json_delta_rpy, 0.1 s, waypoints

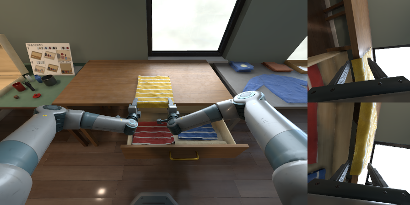R 728 -114 796, 95 0 -31, 31 0 95, 70. L 728 130 795, 95 0 -31, 31 0 95, 70. Base. Head 0 45. Camera 138 0 1412, 70 0 -71, 0 -100 0

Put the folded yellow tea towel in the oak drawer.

{"right": {"position": {"x": 1.3, "y": -0.4, "z": 11.9}, "rotation": {"roll": 0.2, "pitch": 0.8, "yaw": 0.0}}, "left": {"position": {"x": 1.2, "y": 0.0, "z": 12.2}, "rotation": {"roll": 0.0, "pitch": 0.1, "yaw": -0.1}}, "base": {"forward": 0.3, "left": 0.0, "turn_left": 0.0}, "head": {"pan": 0.0, "tilt": -0.9}}
